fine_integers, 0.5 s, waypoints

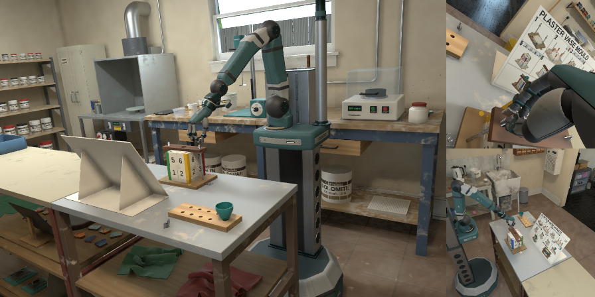R 455 -172 1015, 4 -4 -100, 91 -40 5, 7, tips 15 35 124, 24 57 125, 6 57 125. Base. Camera 1556 730 1346, -79 -56 -26, -56 82 -8
45547,-17234,101461,25894,16839,138,717,1494,3483,12409,2414,5654,12505,595,5747,12498,0,0,0

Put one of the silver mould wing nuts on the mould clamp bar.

45629,-17271,100924,25801,17010,172,0,1612,4551,12077,2214,5054,12305,569,5157,12249,30,0,6
